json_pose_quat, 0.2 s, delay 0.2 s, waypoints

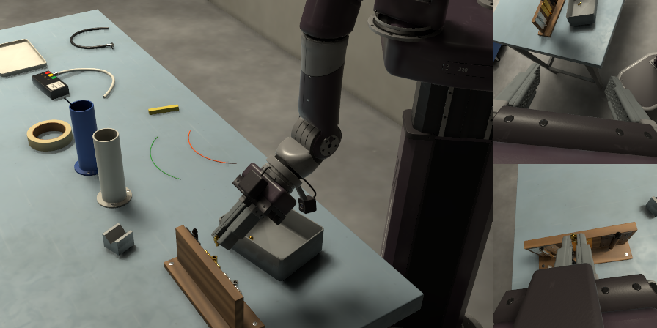R 373 -470 126, 50 -61 -61, -78 -62 -1, 8. L 418 -23 282, -18 -72 -67, -71 57 -42, 94. Camera 1157 -354 839, -81 -8 -58, -11 99 1
{"right": {"position": [0.373, -0.470, 0.126], "rotation": [0.188, 0.808, -0.391, 0.398], "gripper": 0.008}, "left": {"position": [0.418, -0.023, 0.282], "rotation": [0.230, 0.325, -0.854, 0.334], "gripper": 0.094}}

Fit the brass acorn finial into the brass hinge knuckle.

{"right": {"position": [0.373, -0.475, 0.105], "rotation": [0.192, 0.810, -0.392, 0.393], "gripper": 0.000}, "left": {"position": [0.418, -0.022, 0.282], "rotation": [0.230, 0.324, -0.854, 0.335]}}
